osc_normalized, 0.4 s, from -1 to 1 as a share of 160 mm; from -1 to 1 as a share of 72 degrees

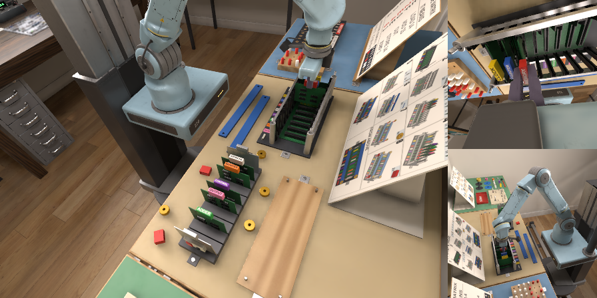R 526 94 115, 0 1 -100, -1 -100 -1, 9. Base. Camera 630 -546 567, -37 53 -76, 88 46 -11

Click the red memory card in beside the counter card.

[-0.002, -0.002, -0.060, 0.001, 0.000, 0.000, 1.00, 0.000, 0.000, 0.000]
